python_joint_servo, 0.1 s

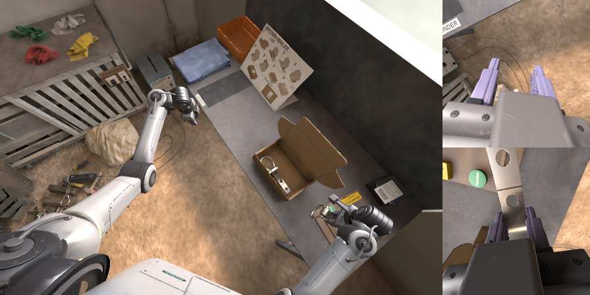R joints -7 -2 28 110 -3 -102 86, 348 -423 970, 0 -5 -100, -93 36 -2, 29. L joints 28 10 9 68 -68 -80 -15, 590 299 987, 20 -4 -98, -93 -32 -18, 48. Torso joints 622. Base. Camera 213 19 1730, 34 12 -93, 34 -94 0
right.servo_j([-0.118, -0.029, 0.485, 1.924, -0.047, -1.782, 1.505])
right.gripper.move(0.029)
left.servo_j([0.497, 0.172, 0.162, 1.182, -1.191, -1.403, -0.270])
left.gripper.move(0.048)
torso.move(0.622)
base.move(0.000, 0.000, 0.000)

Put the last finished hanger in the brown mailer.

right.servo_j([-0.072, -0.034, 0.430, 1.915, 0.021, -1.815, 1.641])
right.gripper.move(0.020)
